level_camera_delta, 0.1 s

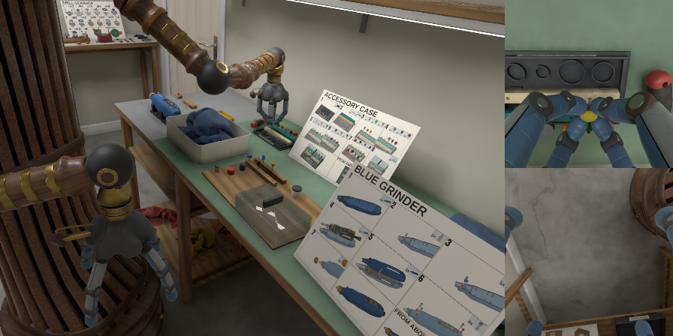R -231 606 541, 0 100 0, 34 0 94, 195, tips 0 -110 179, 109 0 179, 0 109 179, -109 0 179. L 131 591 1471, 6 100 4, -98 5 19, 13, tips 0 16 178, 17 0 177, -1 -16 178, -17 1 178. Base. Camera 663, 4 50 87, 100 -7 0

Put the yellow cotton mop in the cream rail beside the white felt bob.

R500500500500500500500 L500506501500500500487t500494497i491499495m500510494r509501495 B500500500
